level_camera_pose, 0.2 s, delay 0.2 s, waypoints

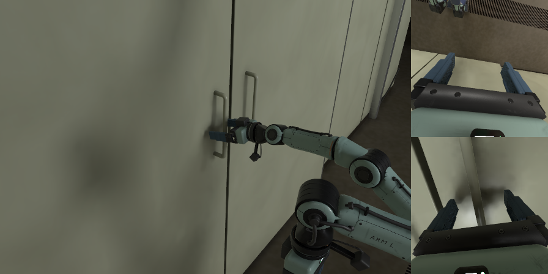R 54 805 1289, -77 26 58, -60 0 -80, 94. L 182 705 538, 0 100 0, -60 0 -80, 94. Camera 1873, 0 55 84, 100 0 0
R514701572423526558440500420094 L546676384500600500440500420094

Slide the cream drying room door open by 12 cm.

R513701572423527557440500420054
